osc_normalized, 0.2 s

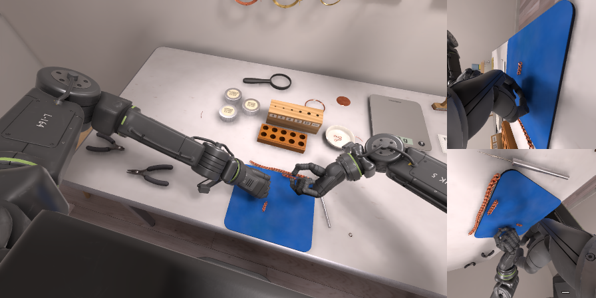R 395 -71 832, 0 100 -8, -70 -6 -71, 1, tips 14 30 90, 15 50 91, 6 37 63, -8 33 55, -18 32 50. L 390 -5 748, 54 -20 -82, 40 92 4, 0, tips 15 -33 91, 16 -45 92, 6 -37 62, -8 -34 55, -18 -33 50. Camera 121 19 1325, 52 15 -84, 28 -96 0

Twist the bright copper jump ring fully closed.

[0.000, 0.000, 0.000, 0.000, 0.000, 0.000, 0.98, 0.000, 0.000, 0.000, 0.000, 0.000, 0.000, 0.000, 0.000, 0.000, 0.000, 0.000, 0.000, 0.000, 0.000, 0.000, 0.000, -0.002, 0.001, 0.000, 0.000, 0.000, 1.00, 0.000, -0.014, 0.000, 0.000, 0.000, 0.000, 0.000, 0.000, 0.000, 0.000, 0.000, 0.000, 0.000, 0.000, 0.000]
